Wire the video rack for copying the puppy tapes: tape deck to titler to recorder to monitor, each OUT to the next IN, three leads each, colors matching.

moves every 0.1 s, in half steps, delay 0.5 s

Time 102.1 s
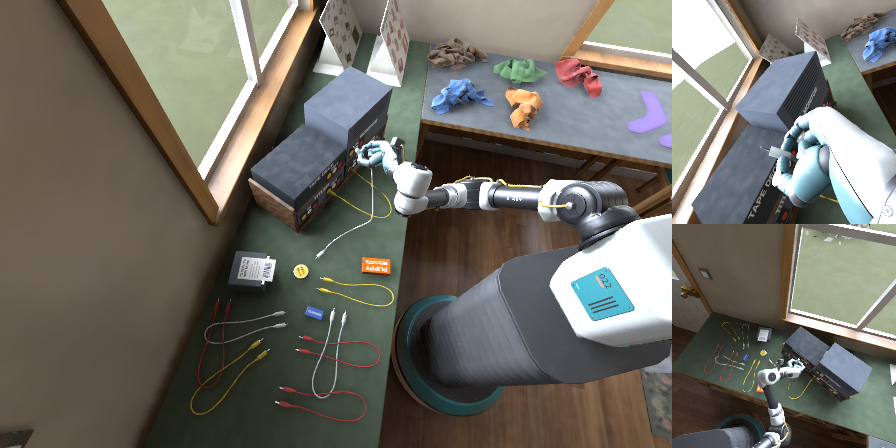C561 R522681410418548531540510591000t517535606i519557608m507545563r490543556l478542551e615700390

R550598545486510474500
R552596546481512475500
R550596545479512477500
R535596549472510482500
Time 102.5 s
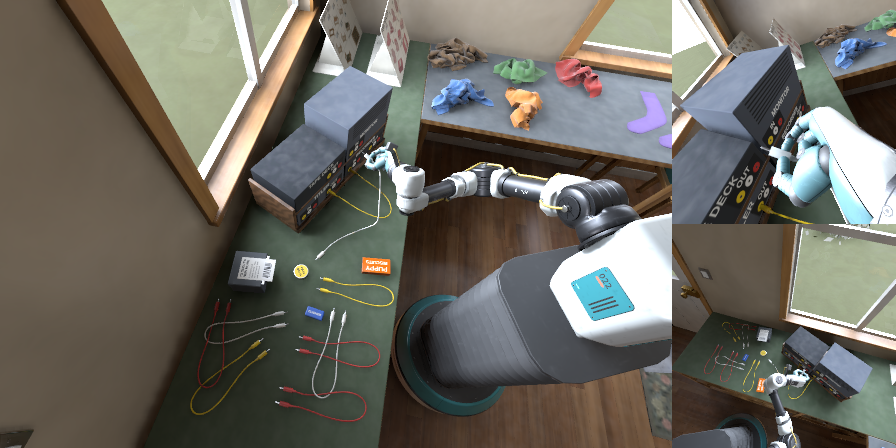C561 R532700422430562537551506586000t517536606i519557608m507545563r490543556l478542551e625694401

R513598552467508489500
R483590552464506501500
R461578547462502511500
R452562542466496515500
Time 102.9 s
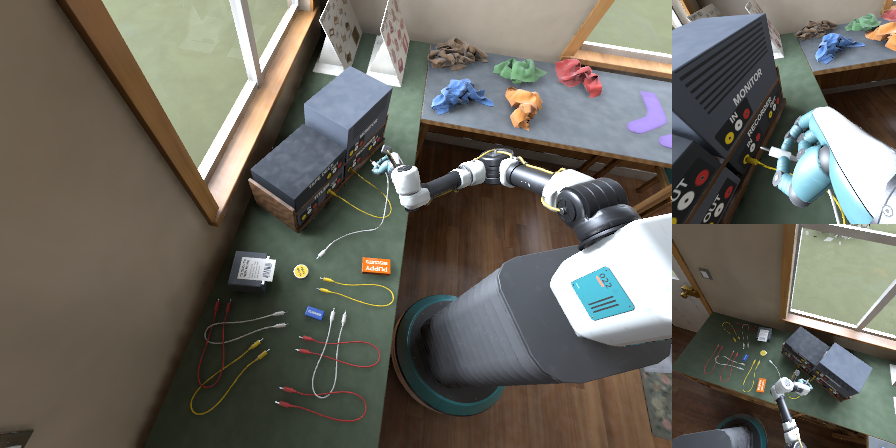C561 R542720431444576534558506581000t517536606i519557608m507545563r490543556l478542551e632687408

R455544534471494516500
R466530524480492513500
R476520515489494509500
R487508506495496505500
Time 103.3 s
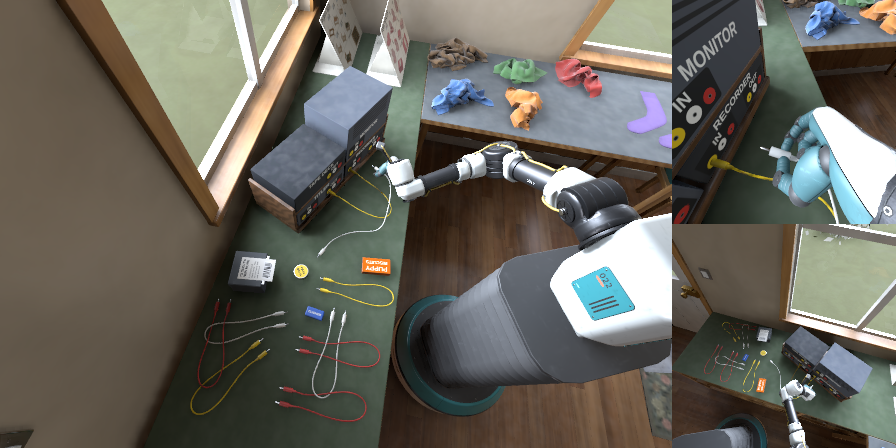C561 R546739441452585521563517576000t517536606i519557608m507545563r490543556l478542551e633684410

Rt501508496i501492495
R500496498t501505498i501494497
Rt501504498i501495497
hold
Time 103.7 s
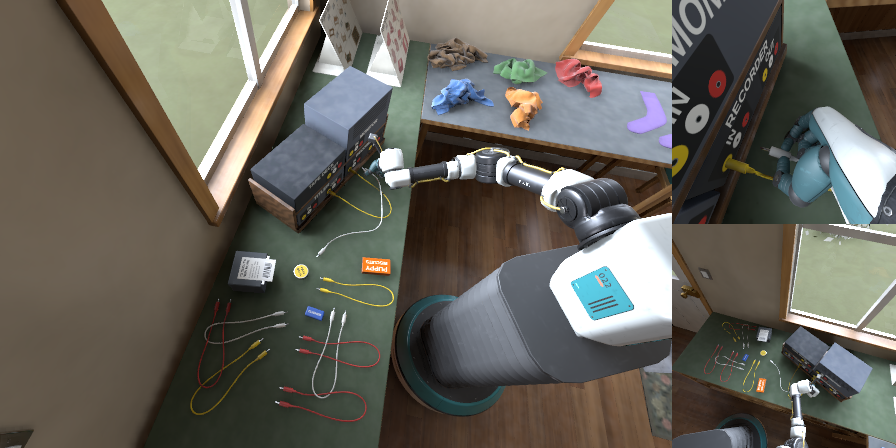C561 R537750447444583503559538571000t517536606i519557608m507545563r490543556l478542551e627687408

Rm500500501
hold
R500498498
hold
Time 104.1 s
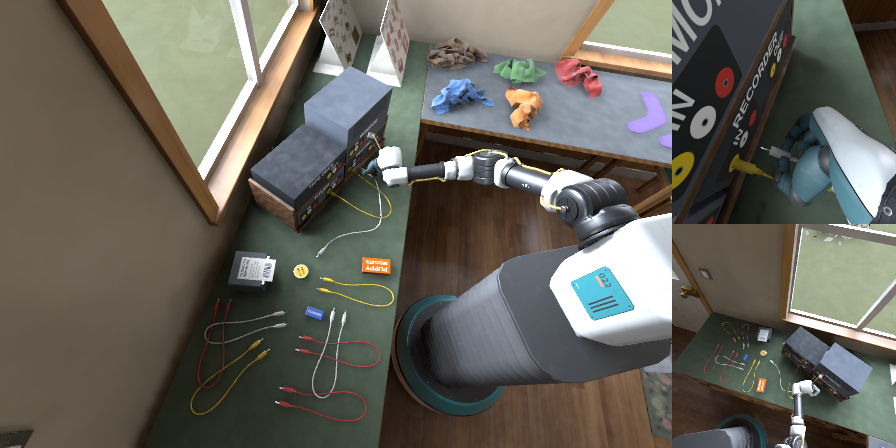C561 R535752448442581500557541572000t517536606i519557608m507545563r490543556l478542551e626688407

hold
R500496498
hold
hold
R495496505500500498500
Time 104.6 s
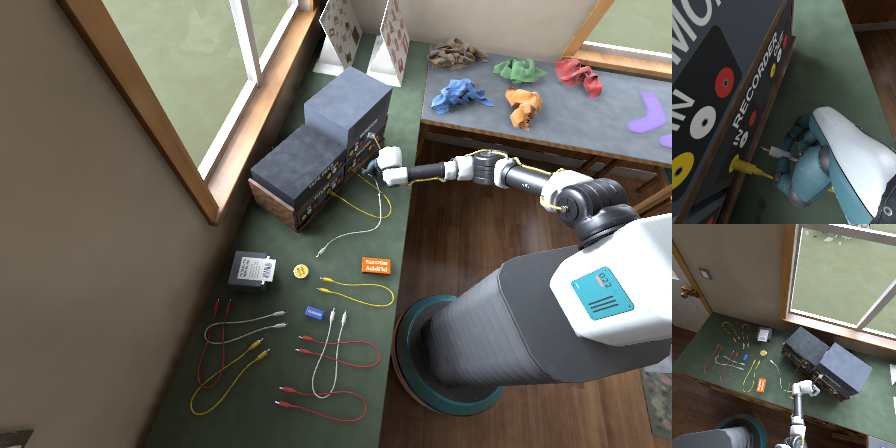C561 R535752448442581500557541572001t517535606i519557608m507545564r490543556l478542551e626688406

R490496511498498498500
R486496514
R486496514
R486496510
R489496509
R489496505
